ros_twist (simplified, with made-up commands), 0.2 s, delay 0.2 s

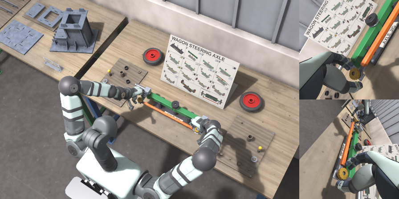R 485 -185 121, 5 1 -100, 32 95 3, 40, tips 12 13 105, 20 65 105, 5 66 106, -8 34 55. L 484 177 121, 2 1 -100, -97 23 -2, 41, tips 12 -13 105, 20 -66 105, 5 -66 105, -8 -33 55. Base. Camera -189 -553 1743, 37 36 -86, 55 -83 -11

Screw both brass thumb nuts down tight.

right_twist: {linear: {x: -0.003, y: 0.001, z: -0.006}, angular: {x: -0.05, y: -0.02, z: 2.00}}
right_gripper: {position: 0.040}
right_thumb: {thumb_x: 0.000, thumb_y: 0.000, thumb_z: 0.000}
right_index: {index_x: 0.000, index_y: 0.000, index_z: 0.000}
right_middle: {middle_x: 0.000, middle_y: 0.000, middle_z: 0.000}
right_ring: {ring_x: 0.000, ring_y: 0.000, ring_z: 0.000}
left_twist: {linear: {x: -0.001, y: -0.001, z: -0.006}, angular: {x: -0.02, y: -0.06, z: 1.91}}
left_gripper: {position: 0.041}
left_thumb: {thumb_x: 0.000, thumb_y: 0.000, thumb_z: 0.000}
left_index: {index_x: 0.000, index_y: 0.000, index_z: 0.000}
left_middle: {middle_x: 0.000, middle_y: 0.000, middle_z: 0.000}
left_ring: {ring_x: 0.000, ring_y: 0.000, ring_z: 0.000}
cmd_vel: {linear: {x: 0.000, y: 0.000}, angular: {z: 0.00}}
